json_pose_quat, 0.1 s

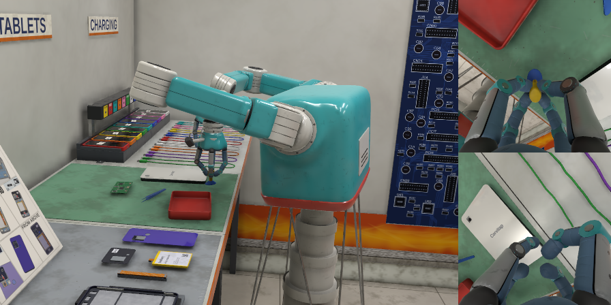R 430 -63 892, 33 12 -94, -88 -32 -35, 6, tips 0 0 124, 19 0 91, 0 19 91, -19 0 91. L 296 127 862, 0 0 -100, 94 35 0, 11, tips 0 13 120, 12 0 121, 0 -11 121, -13 0 121. Base. Camera -283 1464 1303, 35 -90 -25, -93 -38 4
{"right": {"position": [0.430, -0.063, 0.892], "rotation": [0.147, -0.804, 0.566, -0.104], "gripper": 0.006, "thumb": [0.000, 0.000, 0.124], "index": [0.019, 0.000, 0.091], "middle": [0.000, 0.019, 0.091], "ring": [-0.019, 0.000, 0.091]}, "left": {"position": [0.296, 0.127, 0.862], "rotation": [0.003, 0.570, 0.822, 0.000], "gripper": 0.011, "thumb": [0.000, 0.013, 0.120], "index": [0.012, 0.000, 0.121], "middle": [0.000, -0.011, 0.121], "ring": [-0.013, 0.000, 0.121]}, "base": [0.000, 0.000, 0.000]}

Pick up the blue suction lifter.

{"right": {"position": [0.430, -0.064, 0.892], "index": [0.019, 0.000, 0.092], "middle": [0.000, 0.020, 0.091], "ring": [-0.019, 0.000, 0.092]}, "left": {"position": [0.332, 0.107, 0.870], "rotation": [0.002, 0.573, 0.819, -0.001], "gripper": 0.000, "thumb": [0.000, -0.016, 0.096], "index": [-0.027, 0.000, 0.080], "middle": [0.000, 0.028, 0.080], "ring": [0.028, 0.000, 0.079]}}
